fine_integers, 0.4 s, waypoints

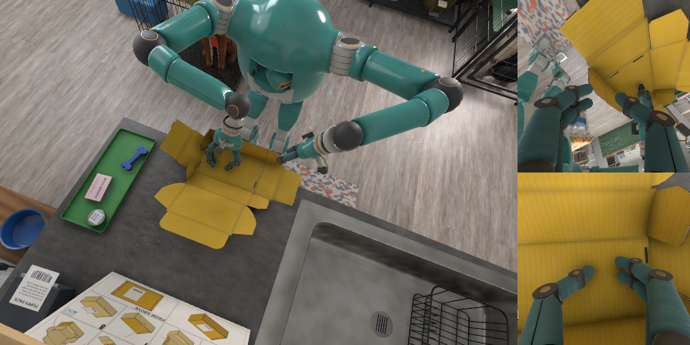R 541 -23 21, 40 -8 -91, 1 -100 9, 30, tips 0 -22 144, 12 24 147, -12 26 145. L 461 169 94, 2 -51 -86, 81 -49 31, 32, tips 0 25 145, 12 -24 147, -12 -23 146. Base. Camera 862 175 829, -39 -8 -92, -37 92 8
54122,-2329,2086,29879,492,6296,3032,0,-2250,14400,1152,2359,14696,-1152,2626,14550,46127,16919,9379,23439,12071,-3099,3162,0,2512,14544,1152,-2374,14673,-1151,-2347,14622,0,0,0

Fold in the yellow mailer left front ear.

54113,-2472,569,29949,527,5980,1772,0,-1630,14314,1151,1659,14496,-1151,2042,14555,45678,18032,8979,19934,14166,-5682,3251,0,2482,14536,1151,-2364,14702,-1152,-2382,14631,-24,6,3
